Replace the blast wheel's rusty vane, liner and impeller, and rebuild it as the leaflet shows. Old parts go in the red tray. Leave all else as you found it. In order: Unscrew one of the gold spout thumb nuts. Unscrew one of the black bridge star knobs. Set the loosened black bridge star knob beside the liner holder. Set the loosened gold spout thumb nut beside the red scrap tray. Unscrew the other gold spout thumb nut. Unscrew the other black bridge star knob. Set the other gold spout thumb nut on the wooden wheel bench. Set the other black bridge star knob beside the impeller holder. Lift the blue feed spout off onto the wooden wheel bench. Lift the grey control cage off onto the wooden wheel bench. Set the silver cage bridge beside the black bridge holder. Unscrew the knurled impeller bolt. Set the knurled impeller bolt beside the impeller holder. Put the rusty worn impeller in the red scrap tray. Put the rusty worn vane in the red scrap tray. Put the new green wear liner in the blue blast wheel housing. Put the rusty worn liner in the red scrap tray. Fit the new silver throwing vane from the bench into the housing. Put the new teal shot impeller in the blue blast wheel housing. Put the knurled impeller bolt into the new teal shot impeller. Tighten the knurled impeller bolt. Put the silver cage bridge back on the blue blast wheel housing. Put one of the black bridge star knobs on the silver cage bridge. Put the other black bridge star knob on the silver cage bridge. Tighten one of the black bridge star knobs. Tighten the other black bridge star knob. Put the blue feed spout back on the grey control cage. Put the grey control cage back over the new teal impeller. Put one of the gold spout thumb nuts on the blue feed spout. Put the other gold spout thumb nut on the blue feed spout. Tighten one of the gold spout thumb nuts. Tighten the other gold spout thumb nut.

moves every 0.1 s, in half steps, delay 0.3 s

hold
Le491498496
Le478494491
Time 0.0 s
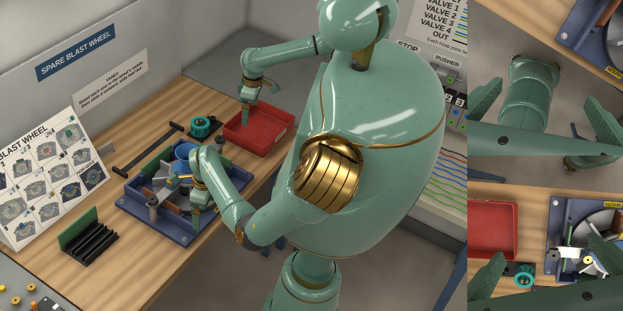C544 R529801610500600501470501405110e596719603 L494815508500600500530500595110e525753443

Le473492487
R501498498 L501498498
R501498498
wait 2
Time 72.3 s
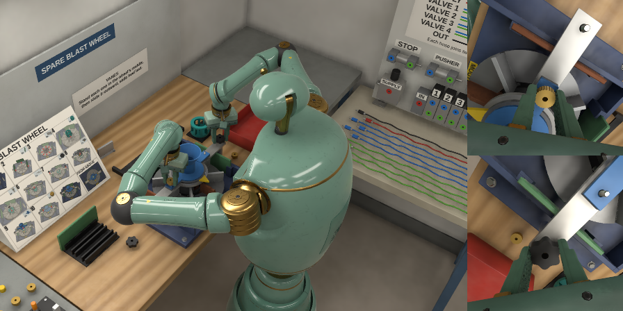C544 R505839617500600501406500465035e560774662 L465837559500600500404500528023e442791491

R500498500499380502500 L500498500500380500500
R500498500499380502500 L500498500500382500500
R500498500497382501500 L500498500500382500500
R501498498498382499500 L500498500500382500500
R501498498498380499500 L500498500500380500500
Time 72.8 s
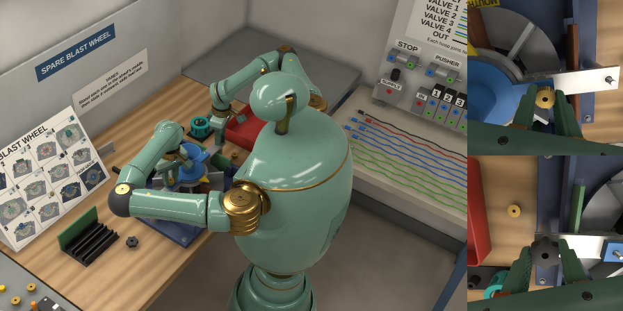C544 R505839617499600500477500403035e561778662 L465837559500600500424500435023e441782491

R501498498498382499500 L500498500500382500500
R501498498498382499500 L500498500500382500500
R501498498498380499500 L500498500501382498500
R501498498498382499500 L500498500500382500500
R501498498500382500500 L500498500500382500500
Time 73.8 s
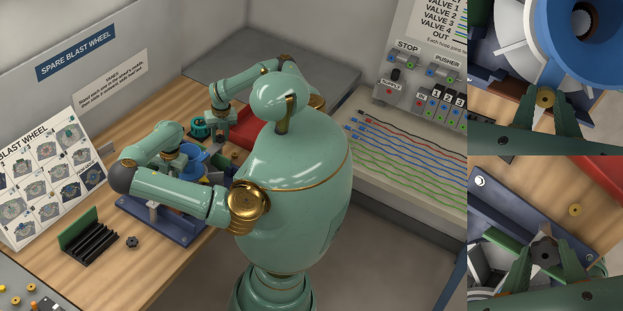C544 R505839617501600500594499535035e561787662 L465837559500600500596500472023e443761493

R501498498497382501500 L498498499500382500500
R502498501497380501500 L498498499500382500500
R502498501497380501500 L498498499500382500500
R502498501498382499500e501530492 L498498499500382500500e519464512
R502498501500390500500 L498498499500390500500
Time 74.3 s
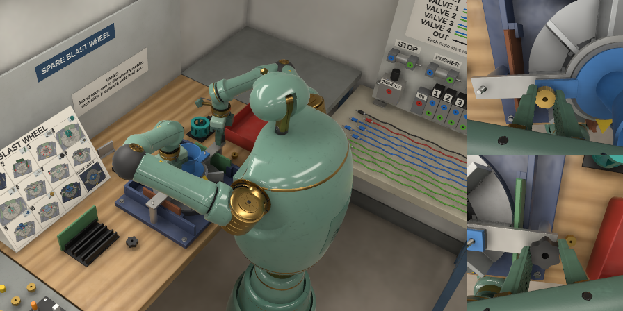C544 R505839617501600501514499599035e561793661 L465837559500600500570500572023e447750496

R500498500500430500500 L498498499502428501500
R502498501500472500500
hold
hold
L500500500500500500500
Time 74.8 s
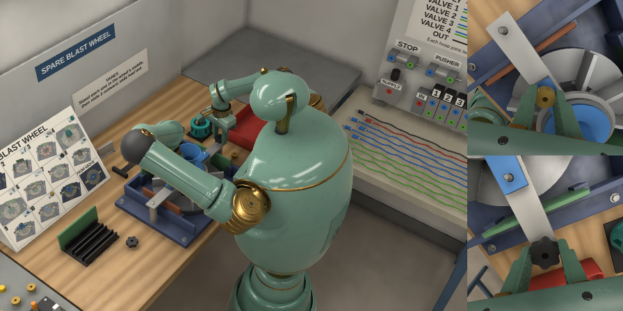C544 R505839617500600501428499569035e561799659 L465837559500600500483500599023e452741500

hold
hold
hold
L500500500500500500500
hold
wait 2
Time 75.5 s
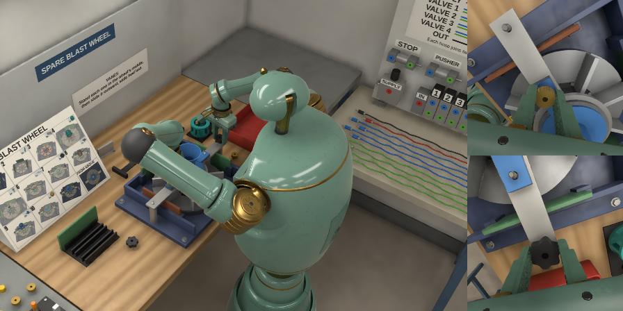C544 R505839617500600501426499567035e561799659 L465837559500600500480500598023e452741500

R502498501500508500514 L500498500500508500512
R502498501500538500500 L500498500502540501500
R502498501499572497500 L501496498502574501500
R501500498499598497500 L501498498500600500500
R501500498501614498500 L501500498500616500500
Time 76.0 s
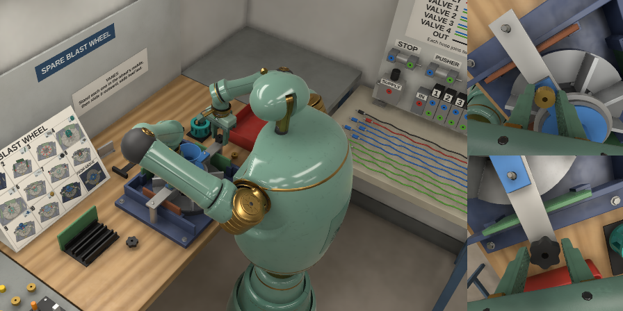C544 R505839618500600501429499570049e561799659 L465836559499600500484500599034e452741500

R500500500503622499500 L502500501500622500500
R500498500502624501500 L503500499499624502500
R501498498500624500500 L501500498499624502500
R503498499501622498500 L503500499500622500500
R500500500501622498500 L500498500500622500500
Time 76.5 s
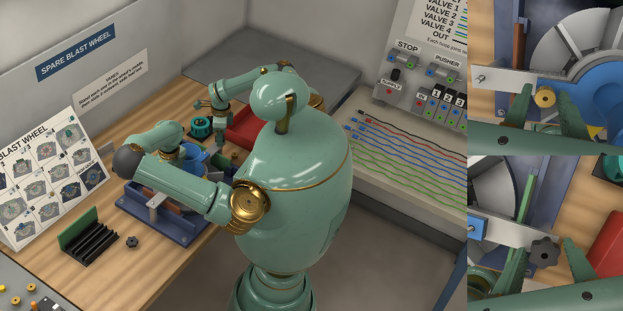C544 R505839618501600500517499599049e561793661 L465836559500600500572500569035e446751495

R500500500501624498500 L500500500502624501500
R501498498501624498500e501486503 L500500500502622501500
R501498498501622498500 L502500501499622502500
R501498498501622498500 L502500501499622502500
R502500501503622499500 L502500501500622500500
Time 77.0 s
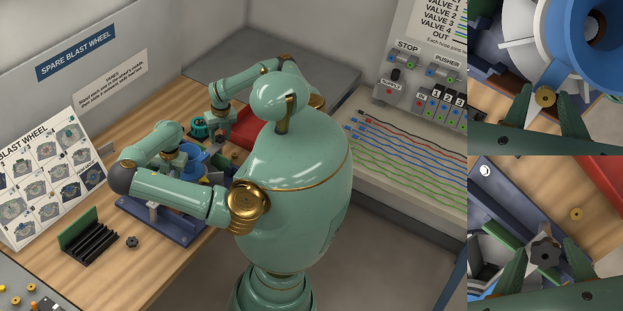C544 R505839618501600499596499527049e562787662 L465836559500600501593500464035e443762492

R502500501503622499500 L501500498502622501500
R500498500500622500500 L501500498502622501500
R501498498500624500500 L501498498501624503500
R501500498501622498500 L502498501499622502500
R501500498501622498500 L502500501499622502500
